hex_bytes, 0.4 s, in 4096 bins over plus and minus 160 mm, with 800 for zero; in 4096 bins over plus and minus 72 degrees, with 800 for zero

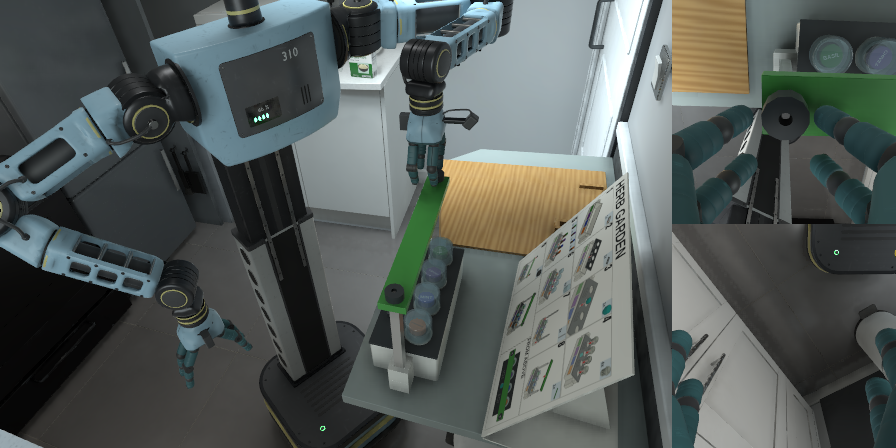R -357 767 558, 0 100 0, 81 0 59, 112, tips 19 -66 131, 19 66 131, -19 66 131, -19 -66 131. L 112 508 768, 0 100 1, -34 0 -94, 37, tips 19 26 131, 19 -27 131, -19 -26 131, -19 26 131. Base. Camera 761, -9 62 78, 99 14 0

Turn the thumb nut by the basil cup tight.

8008008008008008000008008008008008008008008008008008008008578B58057FA806267AA3800800800800800800800800800800800800800800800
